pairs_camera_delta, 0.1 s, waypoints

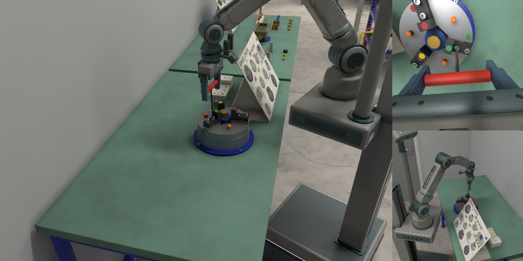R 55 -143 1308, 3 84 55, -46 50 -74, 95. Base. Camera 1679, -4 -84 -55

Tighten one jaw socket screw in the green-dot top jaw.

position x=-1 y=+1 z=+0 rotation rx=+1.4 ry=+21.2 rz=+14.1 grip=-10 | base forward=+0 left=+0 turn_left=+0.0
